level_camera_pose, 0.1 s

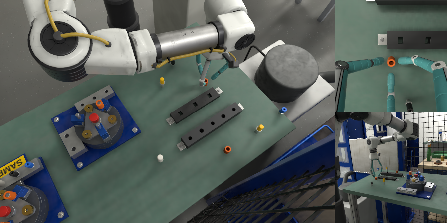R 126 700 438, 0 100 0, -100 0 -7, 33, tips 0 -23 200, 20 12 199, -20 11 200. Base. Camera 742, -1 91 41, 100 1 0
R532675359500600500400500493033t500500500i500500500m500500500 B500500500

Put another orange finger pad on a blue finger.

R531680359
